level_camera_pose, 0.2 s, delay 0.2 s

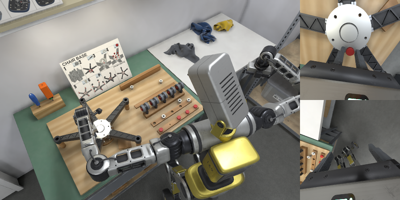R 576 866 747, 0 100 0, 96 0 -29, 110. L -326 1006 490, 0 100 0, 61 0 -80, 32. Base. Camera 1124, 0 81 58, 100 1 0
R644717437500600500596500471110 L419752373500600500561500420032 B500500500

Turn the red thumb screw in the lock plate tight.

L419752373499600500600501504032
